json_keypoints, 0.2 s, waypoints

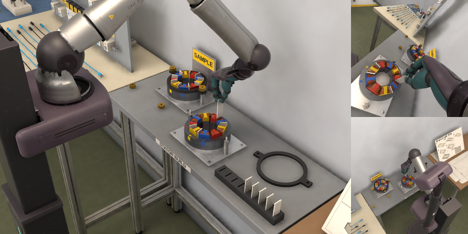R 543 -55 1004, 0 7 -100, -1 100 7, 0, tips 15 40 124, 24 53 126, 7 54 125, -10 42 56, -22 41 51. Base. Camera -268 -969 1806, 46 67 -58, 81 -58 -2
{"arm": {"points": [543.4, -63.4, 1123.5, 543.3, -64.8, 1003.1, 543.2, -44.9, 1004.6], "thumb": [15.1, 40.2, 124.2], "index": [24.4, 53.2, 125.8], "middle": [6.8, 54.0, 125.0], "ring": [-10.2, 42.2, 56.0], "little": [-21.8, 41.4, 51.3]}, "base": [0.0, 0.0, 0.000]}

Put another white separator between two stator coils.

{"arm": {"points": [536.7, -65.9, 1105.3, 541.5, -65.9, 985.0, 542.4, -46.0, 986.7], "thumb": [16.0, 51.5, 120.3], "index": [22.6, 48.0, 123.1], "middle": [6.0, 49.3, 122.8], "ring": [-10.4, 42.5, 55.8], "little": [-21.3, 41.0, 52.1]}, "base": [0.1, 0.2, 0.001]}
